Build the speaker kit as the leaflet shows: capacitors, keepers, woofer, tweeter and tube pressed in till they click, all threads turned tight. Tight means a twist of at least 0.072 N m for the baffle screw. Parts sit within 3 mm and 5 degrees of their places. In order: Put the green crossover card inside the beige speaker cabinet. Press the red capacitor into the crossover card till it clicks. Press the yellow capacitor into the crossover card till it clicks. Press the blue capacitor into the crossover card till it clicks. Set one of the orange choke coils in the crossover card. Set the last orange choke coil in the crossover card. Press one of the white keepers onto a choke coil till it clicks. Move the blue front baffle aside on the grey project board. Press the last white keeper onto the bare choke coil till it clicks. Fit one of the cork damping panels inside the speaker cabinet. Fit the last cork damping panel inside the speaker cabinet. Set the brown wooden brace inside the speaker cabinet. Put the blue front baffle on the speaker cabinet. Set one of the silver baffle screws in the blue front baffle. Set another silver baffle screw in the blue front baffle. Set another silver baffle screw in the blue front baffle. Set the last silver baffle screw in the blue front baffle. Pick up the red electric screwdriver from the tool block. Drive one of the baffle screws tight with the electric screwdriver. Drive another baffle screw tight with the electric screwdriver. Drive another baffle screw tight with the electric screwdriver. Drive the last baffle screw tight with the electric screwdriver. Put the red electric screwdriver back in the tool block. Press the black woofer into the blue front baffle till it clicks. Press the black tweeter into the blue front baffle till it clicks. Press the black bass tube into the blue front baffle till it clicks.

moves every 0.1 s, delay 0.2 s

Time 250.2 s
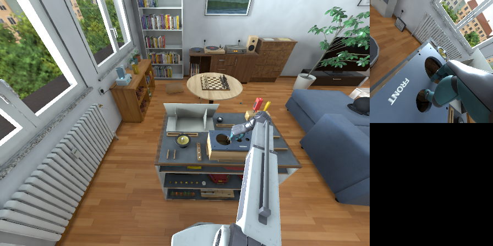C544 R585677399502599514400502504003t515536621i516576623m507533570r492529564l483531556e601625372

R500504500t503526486
R500504500
R500505501
R500503501
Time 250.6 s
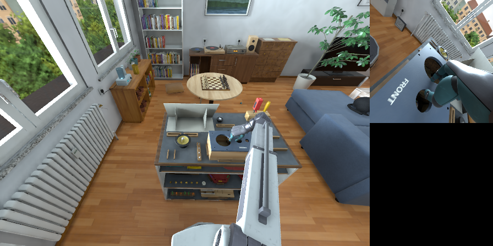C544 R585679399502599514400502504003t515536621i516576623m507533570r492529564l483531556e601627372

R500499500
hold
hold
hold
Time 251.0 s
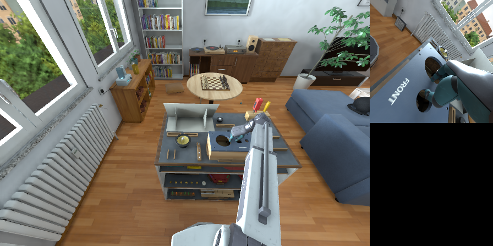C544 R585680399502599514400501504003t515536621i516576623m507533570r492529564l483531556e601628372

hold
hold
R500499501
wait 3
R500500501t501514495i501485498
R500499501t500499500i500499500r500500501
Ri500501500r500500499
R500498501r500500499
Rt500500499i500501500r500500499
R500499500i500501500
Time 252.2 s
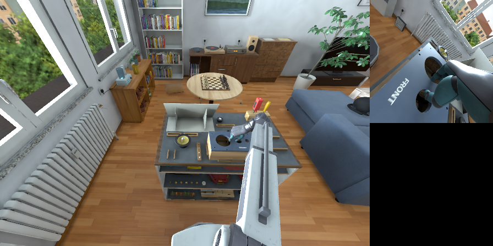C544 R585680399502599514400501504006t515534621i516577623m507533570r492529564l483531556e601628372

Rt500495500i500505500m500500501r500500501l500500501
Rt500485501i500507500m500501508r500499505l500500502
Rt500481501i500509499m500502509r499501510l499500507
Ri500505500m500502509l500500510
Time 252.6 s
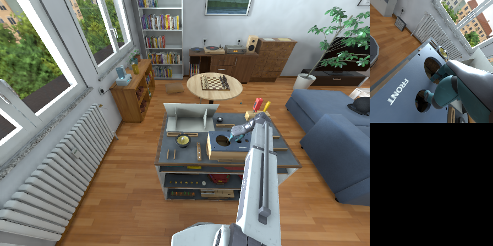C544 R585679399502599514400501504009t515533621i516580623m507533570r492529564l483531556e601627372

Ri500501500m499502508r499502507l499501507
R500497501t500497500m499502507r500502504l500501506
R500488501i500497500m500501505r500501503l500500504
R500483500l500501504
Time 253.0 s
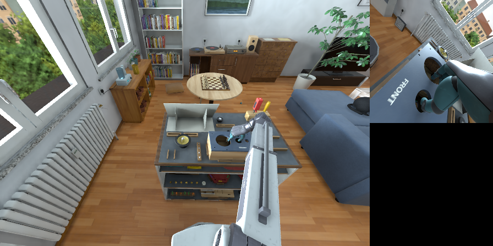C544 R585679399502599514400501504031t515515622i516587623m507535581r491530575l482531565e601627372

R500489500i499497500
Ri499498500
Rm500501501l500500501
Ri500499500
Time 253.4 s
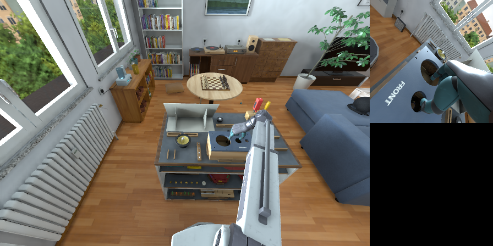C544 R585674399502599514400502504032t515513622i515584623m507536586r492531578l482532570e601623372

Rt500499500
Rt500496501i500504500
Rt500489502i500511499
Rt500482501i501517497
Rt500481499i501516496
hold
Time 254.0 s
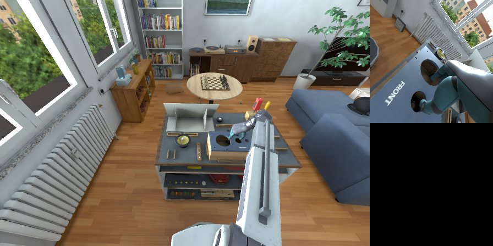C544 R585674399502599514400501504038t515509623i515587622m507537587r492531578l482532570e601623372

hold
hold
hold
R500493501
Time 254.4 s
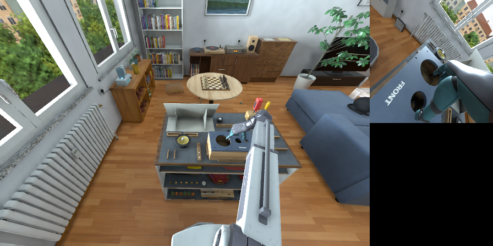C544 R585674399502599514400501504065t515490622i516603619m507537587r492531578l482532570e601623372

R500487501
R500490501
hold
hold
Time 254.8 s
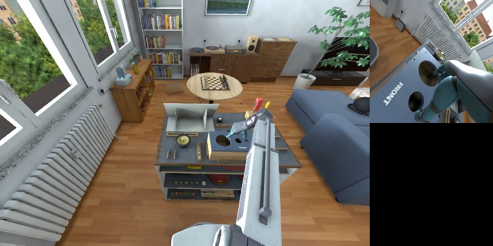C544 R585671399502599514400501504065t515490622i516603619m507537587r492531578l482532570e601621372

hold
B496498500
B484493500
B470488500
R502497496 B460484500
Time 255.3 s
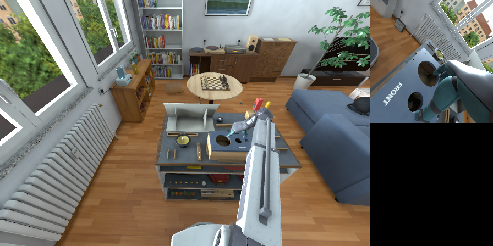C544 R585671399502599514400502504065t515490622i516603619m507537587r492531578l482532570e601620371

B457482500
B463484501
B475489501
hold
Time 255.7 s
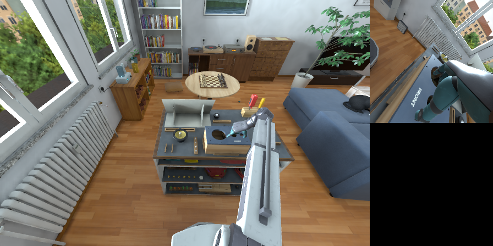C543 R585677399502599514400502504065t515490622i516603619m507537587r492531578l482532570e602626370

hold
hold
hold
hold
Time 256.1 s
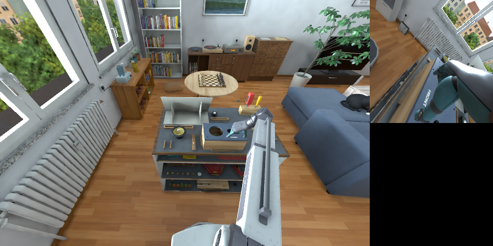C543 R585674405502599514400501503065t515490622i516603619m507537587r492531578l482532570e601623378

hold
hold
R492500502499505500500t500501500i500499500
R483500502499511500500t500505500i500496501
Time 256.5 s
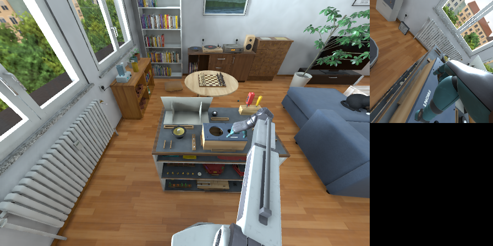C544 R586675401502599514400501503065t515490622i516603619m507537587r492531578l482532570e603625374

R476500502499516500500t500508500i500494502
R472500503499518500500t500510500i499492502
R471500504499519501500t500510499i499491502
R471500504499519501500t500510494
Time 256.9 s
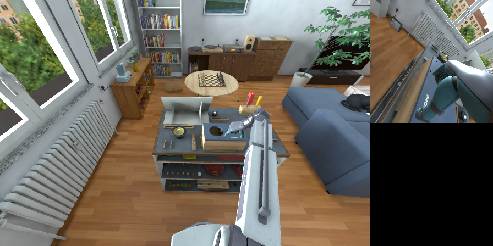C544 R580675401504599512402502518058t515495622i516600620m507537587r492531578l482532570e596625371

R472501503499519501500t500511487i500492494
R472501503499519501500t500510487i500491489
R471500503499519501500t501510490i501490484
R471500503499519501500t501509494i502490489
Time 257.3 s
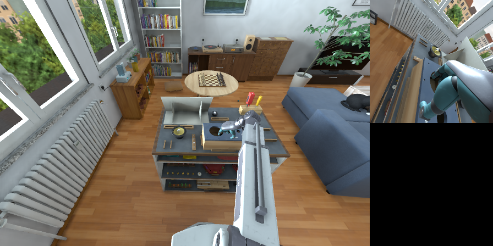C544 R568675402506600508411501545039t516509616i515589621m507537587r492531578l482532570e584625365

R472500503500519501500t501510496i502490494
R472500504500519501500t501510497i501490498
R472500503499519501500t501509499i501491499
R472500503499519501500t501503500i501495500
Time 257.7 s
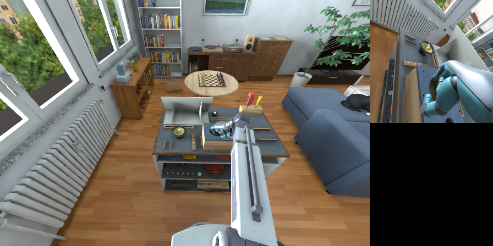C544 R555675404506600504427501568020t517521605i517576606m507537587r492531578l482532570e570625360

R472500503500519501500i501495500
R472499504500519501500t500499500
R472498504500519501500t500501500
R472497503500519502500t500500499i500498499
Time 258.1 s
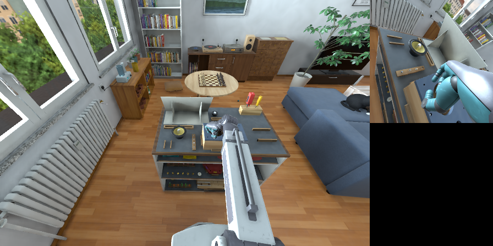C544 R543675404505600501449502586009t518528604i518567605m507537587r492531578l482532570e555625357

R473496503500519502500t500506497i501493496m500499497r500499497l501500498
R473497503500519501500t500502500i499500500m499500500r499500500l500500501
R473503504501518501500t500504499i500497499m500499499r500500499l501500500
R476511503501516502500t499499502i499504502m500500501r500501501l500500502
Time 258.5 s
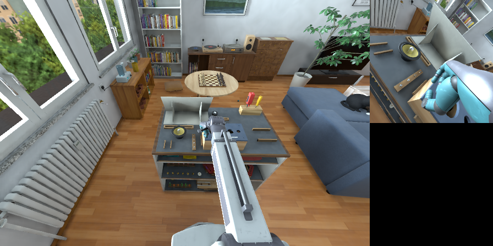C544 R531674406503600499476501597005t518529603i518563604m507536586r492531578l482532570e541624355

R482524502500513501500t500499501m500500501
R489535501500508501500
R495538501500504501500
R499537500
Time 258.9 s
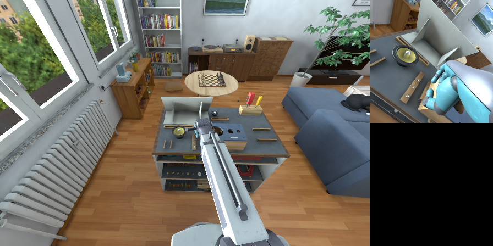C544 R520679406501600499499501600004t517531604i518564605m506536586r491532578l482532570e528628354

R501536500
R501535500
R501532500
R501526500
